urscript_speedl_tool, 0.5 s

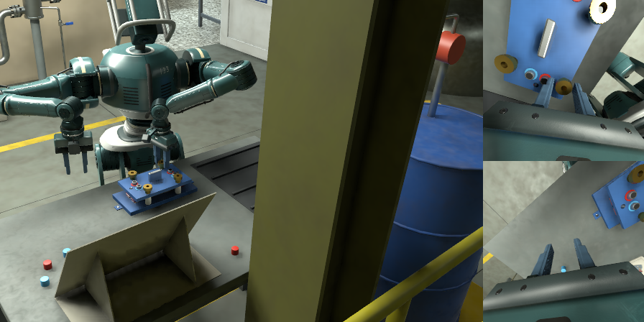R -470 873 1403, 0 100 -1, 96 1 29, 40. L -230 955 1613, 1 100 0, -75 1 66, 37. Base. Camera 1041, 3 50 87, 100 -6 0

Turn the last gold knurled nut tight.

speedl(in_tool([0.000, 0.000, 0.000, 0.00, 0.00, 0.00]), a=5) # right
rq_move(160) # right
speedl(in_tool([0.000, 0.000, 0.000, -0.02, 0.00, -2.22]), a=5) # left
rq_move(169) # left
set_base([0.000, 0.000, 0.000])
